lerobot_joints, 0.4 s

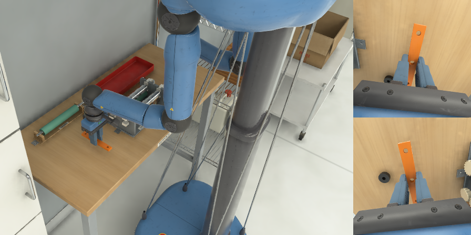R joints 11 -15 104 1 -89 -11, 332 -262 876, 0 1 -100, 0 100 1, 19. L joints 9 -10 100 0 -90 -9, 364 261 876, 0 -1 -100, 0 100 -1, 19. Torso joints 838. Base. Camera -388 1014 1992, 35 -64 -68, -83 -55 9
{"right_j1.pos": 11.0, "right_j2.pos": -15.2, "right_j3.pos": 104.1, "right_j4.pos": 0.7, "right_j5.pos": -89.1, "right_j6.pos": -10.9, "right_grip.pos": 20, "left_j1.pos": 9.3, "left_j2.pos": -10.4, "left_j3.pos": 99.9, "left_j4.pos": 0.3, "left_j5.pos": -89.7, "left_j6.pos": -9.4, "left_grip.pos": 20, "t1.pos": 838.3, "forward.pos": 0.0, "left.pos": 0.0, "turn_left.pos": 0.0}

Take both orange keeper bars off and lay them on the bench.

{"right_j1.pos": 13.7, "right_j2.pos": -14.1, "right_j3.pos": 95.6, "right_j4.pos": 0.2, "right_j5.pos": -81.5, "right_j6.pos": -13.7, "right_grip.pos": 11, "left_j1.pos": 11.6, "left_j2.pos": -9.0, "left_j3.pos": 91.0, "left_j4.pos": 0.0, "left_j5.pos": -81.9, "left_j6.pos": -11.8, "left_grip.pos": 12, "t1.pos": 838.4, "forward.pos": 0.0, "left.pos": 0.0, "turn_left.pos": 0.0}
